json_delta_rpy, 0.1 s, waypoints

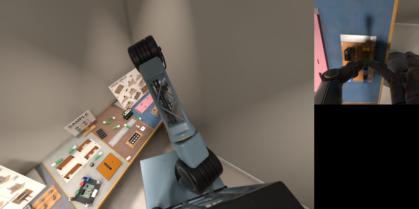R 688 -48 66, -1 -2 -100, -75 -66 2, 10, tips 0 -18 175, 30 100 175, 0 15 177, -30 102 174. Base. Camera 15 184 924, 62 -17 -77, -26 -97 0

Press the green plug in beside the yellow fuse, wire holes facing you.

{"arm": {"position": {"x": 0.6, "y": -7.3, "z": 59.4}, "rotation": {"roll": -0.3, "pitch": -4.3, "yaw": 0.0}, "grip": 0.23, "thumb": {"thumb_x": 0.0, "thumb_y": -14.4, "thumb_z": 1.0}, "index": {"index_x": 0.0, "index_y": 19.4, "index_z": -12.9}, "middle": {"middle_x": 0.0, "middle_y": 14.1, "middle_z": 1.2}, "ring": {"ring_x": 0.0, "ring_y": 15.8, "ring_z": -10.8}}, "base": {"forward": 0.4, "left": 0.0, "turn_left": 0.0}}
